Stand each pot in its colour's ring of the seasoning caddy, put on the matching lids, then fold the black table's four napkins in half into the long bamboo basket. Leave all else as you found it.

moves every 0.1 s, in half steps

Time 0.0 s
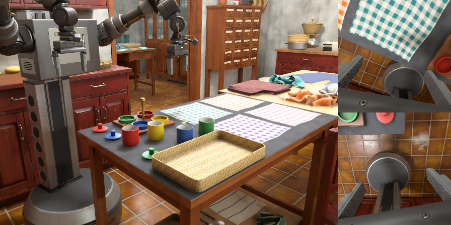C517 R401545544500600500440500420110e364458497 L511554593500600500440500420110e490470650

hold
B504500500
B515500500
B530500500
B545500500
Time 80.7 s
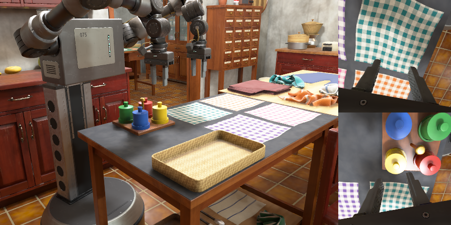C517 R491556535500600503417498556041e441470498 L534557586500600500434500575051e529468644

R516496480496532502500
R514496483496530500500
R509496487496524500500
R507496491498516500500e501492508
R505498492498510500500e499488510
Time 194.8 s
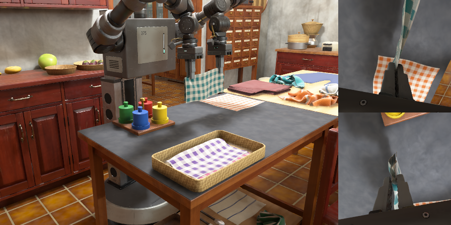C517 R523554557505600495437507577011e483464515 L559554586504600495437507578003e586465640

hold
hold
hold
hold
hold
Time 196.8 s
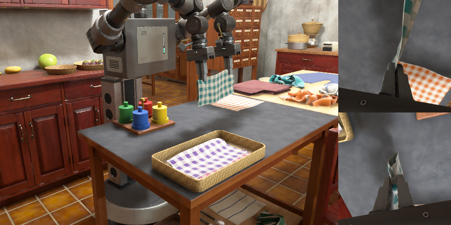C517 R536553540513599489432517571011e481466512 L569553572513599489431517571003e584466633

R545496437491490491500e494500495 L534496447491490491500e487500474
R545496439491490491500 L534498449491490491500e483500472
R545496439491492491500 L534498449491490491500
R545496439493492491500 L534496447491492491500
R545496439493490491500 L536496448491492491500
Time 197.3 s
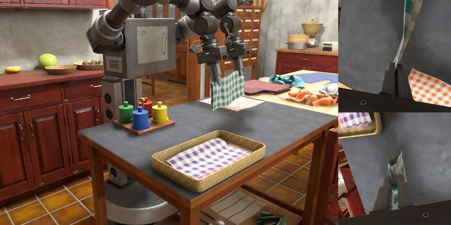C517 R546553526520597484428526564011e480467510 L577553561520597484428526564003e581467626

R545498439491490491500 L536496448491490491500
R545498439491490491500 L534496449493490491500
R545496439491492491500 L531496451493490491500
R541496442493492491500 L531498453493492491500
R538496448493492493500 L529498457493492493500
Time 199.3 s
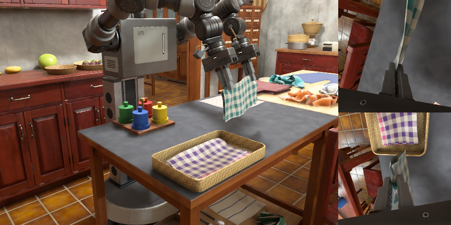C517 R547552488530591473431540560011e466473506 L578551524530591474431540560003e571472599

B500500428
R498498502 B500500430
L500500502 B500500435
Le498494502 B500500446
R502500500 B500500460
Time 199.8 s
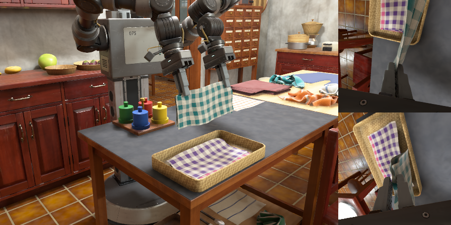C517 R509551471524591467447540575011e435473507 L548551498524591467447540575003e558472573

R504500502 L504498502 B500500477
R506500503
R508500503 L508500503
L506500503
hold
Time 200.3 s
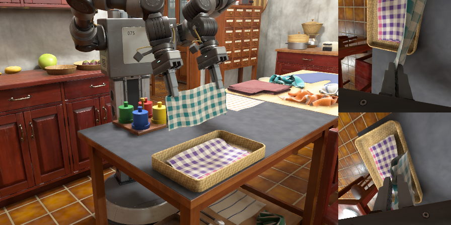C517 R504552469522591466450540577011e431473508 L543551494522591466450540577003e556472569

hold
hold
hold
hold
hold
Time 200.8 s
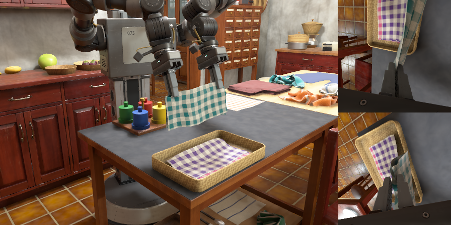C517 R504552469522591466450540577011e431473508 L543551494522591466450540577003e556472569

hold
hold
R502500496 L502500496
R505502490498498500500 L505502492498498500500
R510504481496498498500 L508504485496498498500
R513506471494496495500 L511506477494496495500
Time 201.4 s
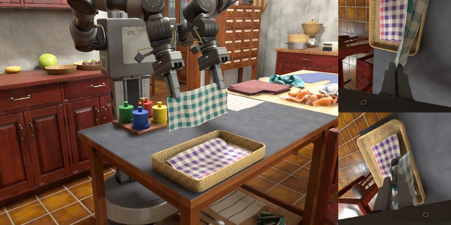C517 R505552466523591465450542576011e432474508 L544552492523591465450542575003e556472569

R518508460493496493500 L514508467493496493500
R522510450491496493500 L516510462491496493500
R524510446489494493500 L517510458491496493500
R526510447489494493500 L519510456491494493500
R526510447489494491500 L519510456489494493500
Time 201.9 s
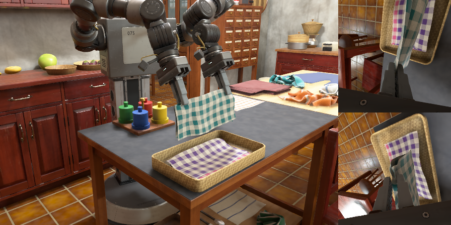C517 R511555454530586460449551570011e434479506 L548554482530586460449550570003e551477565

R526512447489494491500 L519508456489494493500
R524510444489494493500 L519510458489496493500
R526510447489494493500 L519510456489494493500
R526510447487494491500 L521512454489494491500
R526514448487492491500 L521514452487492491500
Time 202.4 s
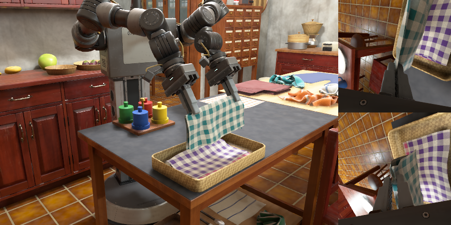C517 R517557442538580454450559563011e439487505 L553557472537581455449559563003e545485560

R522522450489494491500 L519522454487494491500
R521530456491494493500 L519532456489494491500e474562481
R520538468 L516540466e480570482
R517544476 L515546475e485568486
R510544485498500500500 L512544485498500500500
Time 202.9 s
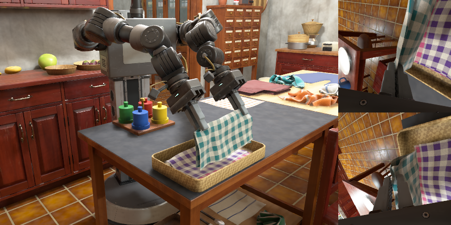C517 R523566431543576451450565557011e445499505 L558566462543576451450565557003e539500555

R507536491 L507538491
R502526496 L500526496
R500516500 L498514498
R500506500 L500506500
hold
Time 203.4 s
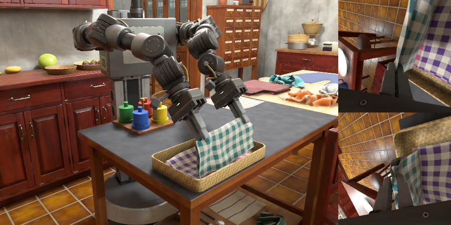C517 R523572430543575451450566557011e448504506 L558571461543575450451566557003e538505554

hold
hold
hold
R498500504 L498502504
R495502508502500500500 L495504508502500502500
R489506513504500502500 L489508513504500502500
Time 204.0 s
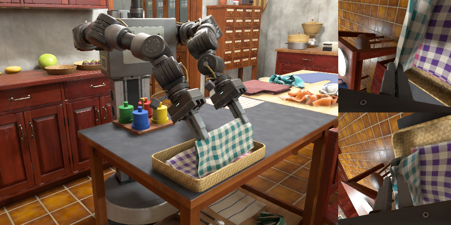C517 R523572431543576451450565557011e447504505 L558572462543576451450565557003e539505555

R484510518504502504500 L484510516506500505500
R481512522506502505500 L482514520
R481516522506500505500 L483514522506500505500
R483520522508500505500 L483518522508500505500
R484522520507500507500 L483522522509500507500
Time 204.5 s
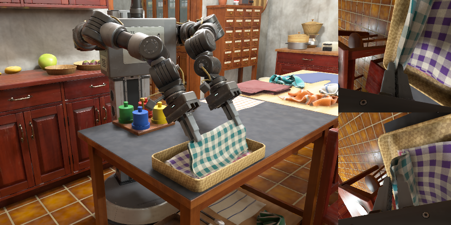C517 R518576436540580455448560560011e443502504 L553576467540580455448560560003e541504555

R484522520509500507500 L484524520509500507500
R484524518509500507500 L484524518507500507500
R484524518507500507500 L484524518507500507500
R484524520507500507500 L484524520507500507500
R484524520507500507500 L486522519509500507500
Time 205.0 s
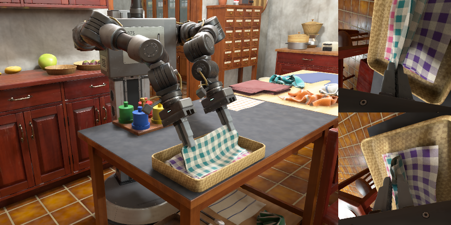C517 R514582441535585460444553564011e442502503 L549582472535585460444553564003e542506555

R484524520509500507500 L484522518509500507500
R484524518509500507500 L484524520507500507500
R484522518507500507500 L484524520507500507500
R484520520507500507500 L486522521507498507500
R486518519507500507500 L484518518507498507500
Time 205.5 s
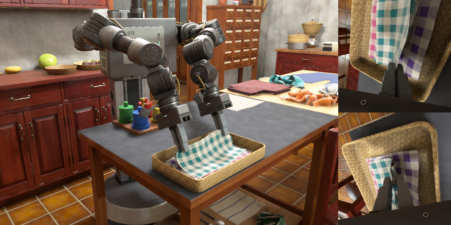C517 R510588446529589466442545568011e442503503 L545588477530589466441545567003e542508555

R489514513506500505500 L487514513506500505500
R493510509504500502500 L493510507
R495504506502500502500 L498504504502500502500
hold
hold
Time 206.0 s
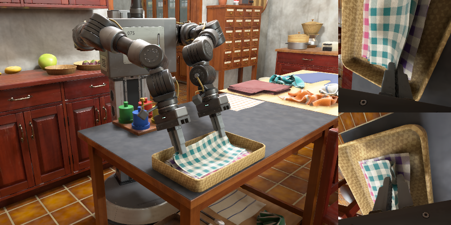C517 R509590447527591468441542569011e442504503 L544589478528591468440542568003e543509555

L500500502
hold
hold
R500500500500500500527 L500500500500500500533
hold
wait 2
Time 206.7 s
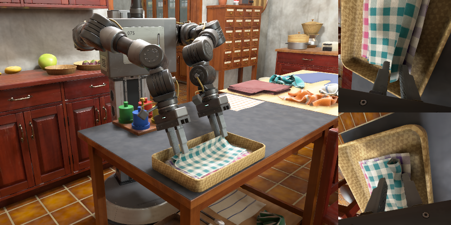C517 R509590447527591468441542569028e442504503 L544590478528591468440542568019e543509555

hold
hold
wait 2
R498492502 L500492502
R496482502502500500500 L499482506502500500500
R491466505504500502500 L497466512504500502500
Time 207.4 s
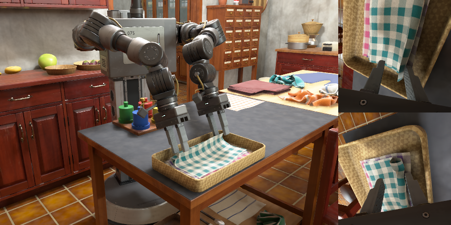C517 R508587447527591469441541569038e441503503 L544587479528591469440541568036e543508555

R489454509504500504500 L494452515506502505500
R486446519506500505500 L495444524508504505500
R485446527507502507500 L499442530509506507500
R484450538513508509500 L498446536513510509500e527446515
R487456549517512510500 L498452538517512512500e518442516
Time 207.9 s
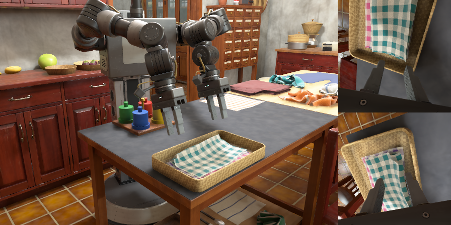C517 R504575454521594475441533573038e439492504 L543574485520595475442532575036e548498558

R486458555517514512500 L498458540519514512500e514448516
R486460557517514512500 L500460538517514512500e514450516
R486460559517514512500 L500462538515512510500e514452518
R488460559517512512500 L500462538515512510500e510458515
R488462555515512510500 L498466534515510510500e506464515
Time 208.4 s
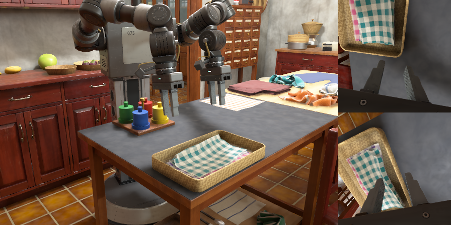C517 R501565468510599486447517583038e441483507 L542564495509599487448516584036e552485562

R489466549513512509500 L499468530513510509500e503464512
R490476537509508507500 L500478522510508505500
R495484524508504505500 L498484514506506503500
R497492512 L499494508
L500498502
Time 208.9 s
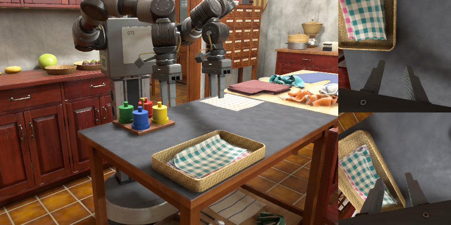C517 R499560475505600492451509587038e442479510 L542560499505600492452509587036e553480564

hold
hold
hold
B500500502
B500500510
B500500522
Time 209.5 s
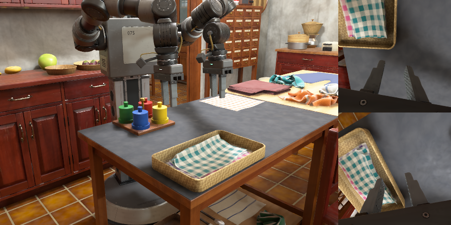C517 R501560475505600492450509586038e443479509 L544560500505600492450509586036e553480565

R504500502 L504500502 B500500535
B500500547
R506500503 B500500557
L502498502 B500500565
R502498502 L502498502500498502500 B500500571
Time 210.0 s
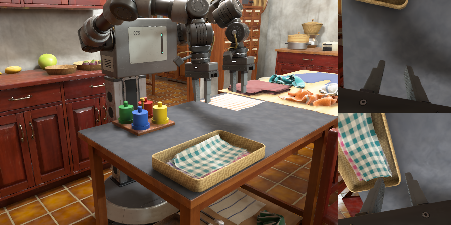C517 R531560487506600494434509575038e465479509 L568560520506600493435509575036e564480583

B500500577
R502498502 L502500502 B500500581
B500500582
B500500583
B500500581
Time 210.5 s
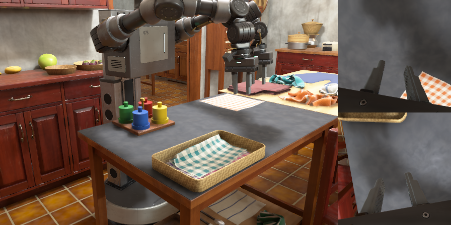C517 R567560512508600495417509555038e501479517 L595560553507600495417509555036e575480616

B500500575
B500500570
B500500562
B500500553
R498500498 L498500498 B500500542
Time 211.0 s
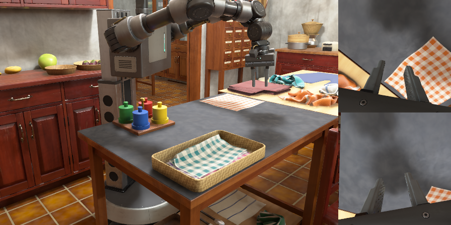C517 R595560545508600497406509532038e528479532 L611560592508600497406509532036e576480645

B500500531
R496500496 L496498496 B500500520
hold
R498498496 L498498496500502500500
L498500496
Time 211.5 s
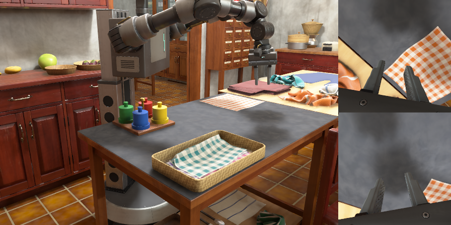C517 R599560551509600498404509528038e534479536 L613560598508600497404509528036e575480653

hold
hold
R500500502500500500522 L500500502500500500533
R495502508500502500500 L497502506500502500500
R490506515500504500500 L497506512500504500500
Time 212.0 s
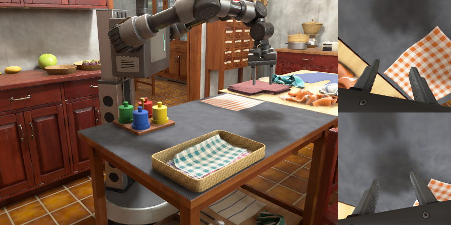C517 R598560552509600498405509528060e534479536 L612560599508600497405509529061e575480653

R483512530500508502500 L496512522500508502500
R475518546502512502500 L495516532502512502500
R469524559502516502500 L491522541502514502500
R465526561502518502500 L491524545502516502500
R465526563502518502500 L489524545502516502500
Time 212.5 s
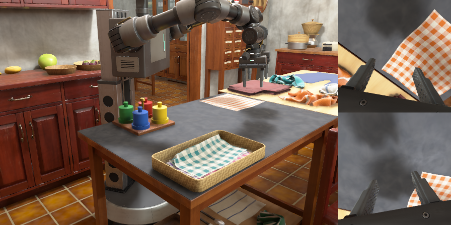C517 R591565564507600498409507540060e534481536 L610565608506600497409507540069e579480662

R463526564502516504500e506498519 L489524547502516502500
R463526564502516504500 L491526547502516502500
R463526564502518504500 L491526547502516504500
R465526565502518502500 L491524545502516504500
R465526565502518502500 L491524545502516502500
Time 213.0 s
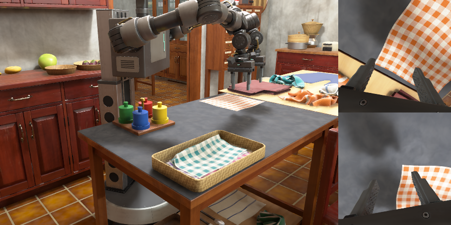C517 R582572580504600498416505553060e537483540 L608572619504600498415504552069e582482673

R463526564502516502500 L491524545502516502500
R463526564502516504500 L489524547502516502500
R465526565502518504500 L489524547502516502500
R465528563502518502500 L491526547502518502500e506504539
R465528563504520502500e512516534 L491530549502520504500e504504537
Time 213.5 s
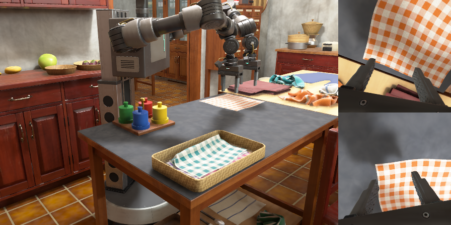C517 R573579596502600499425502566060e541488547 L605578631502600499424502565069e584484684

R465530561504520502500e510508539 L488534551502524504500
R468538555502516502500e511514543 L489544549502520502500
R474548550500510502500 L489554545502514500500
R480554538500506502500 L492556533500508500500
R485554529500506500500 L493550523500506500500
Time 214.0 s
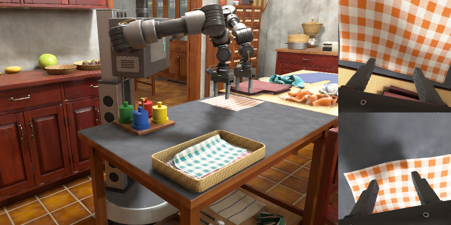C517 R566590608499600499433500574060e543494557 L603590642500600500433500574069e586489692

R490540519 L495536511
R493526513502504498500 L497520506500502500500
R495512506 L500508504
R498504500500500500500
hold
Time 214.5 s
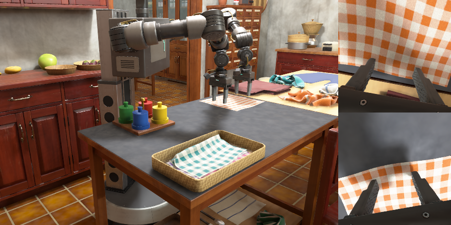C517 R565595610500600500434500575060e545499559 L602594643500600500434500575069e587493694

hold
hold
R500502500 L498502498
R500508500 L498506498
R500512502500502500500 L500510498
R500512502 L500512498500502500500
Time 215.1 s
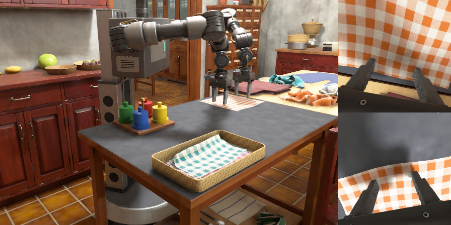C517 R565597610500600500435500576060e545500560 L602596643500600500434500575069e587494693

R498512500 L500512498
R498512500 L498512500
R498512500 L500510500
R500510502502502500500 L500508500
hold
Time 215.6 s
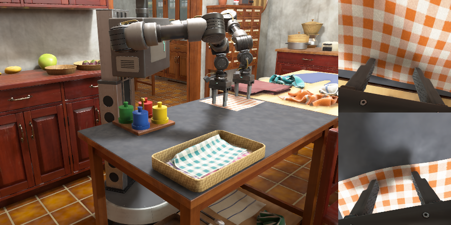C517 R565599610500600500435500576060e545502560 L602598643500600500435500576069e587496693

R500504500
R500504500500500500500
hold
hold
R500504500502500500497
hold
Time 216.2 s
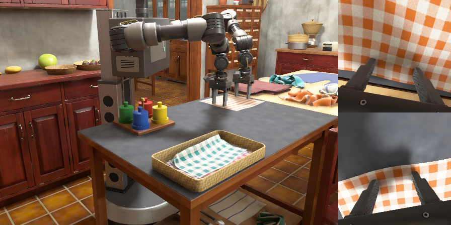C517 R565599610500600500435500576060e545502560 L602598643500600500435500576069e587496693

R500504500500500500500
R498504502500500500497
L500500500
R500504500502500500497
hold
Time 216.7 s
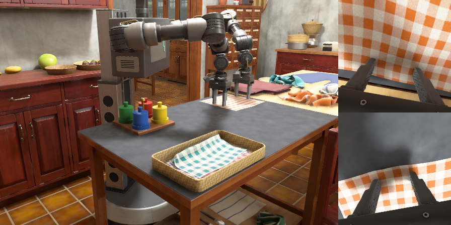C517 R565599611500600500435500576053e545502559 L602598643500600500435500576069e587496693

R500504500500500500497
hold
R498504502500500502497
hold
R500504500500500500497
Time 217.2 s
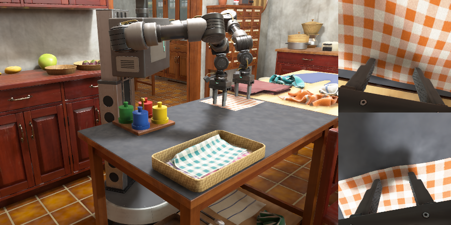C517 R565599611500600500435500576048e545502560 L602598643500600500435500576069e587496693

hold
R500504500502500500497
hold
R500504500500500500497
hold
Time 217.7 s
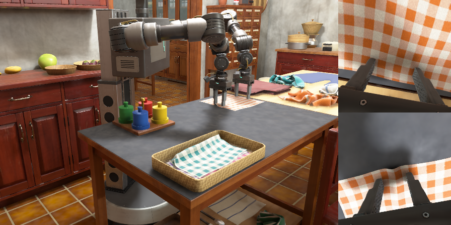C517 R565599610500600500435500576041e545502560 L602598642500600500435500576069e587496693

R498504502500500500497
hold
R500504500502500500497
hold
R498504500500500500497
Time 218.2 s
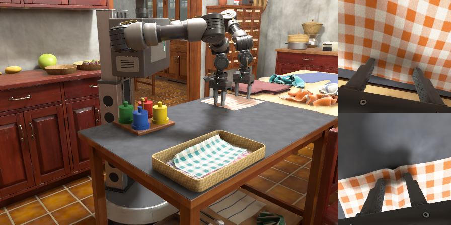C517 R565599611500600500435500576036e545502559 L602598643500600500435500576069e587496693

hold
R498504502500500500497
hold
R500504500500500500497
hold
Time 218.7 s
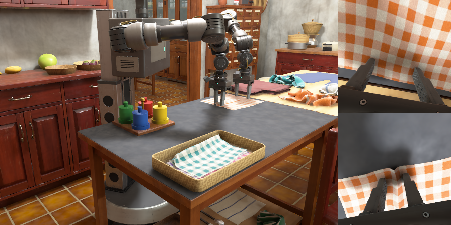C517 R565599611500600500435500576030e545502560 L602598643500600500435500576069e587496693

R500504498500500500497
hold
R500504500500500500497
hold
R498504500500500500497
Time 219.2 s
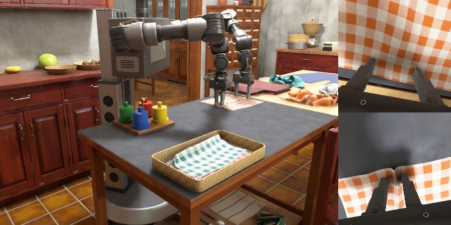C517 R565599611500600500435500576025e545502560 L602598643500600500435500576069e587496693

hold
R500504498500500500497
hold
R500504498500500500497
hold
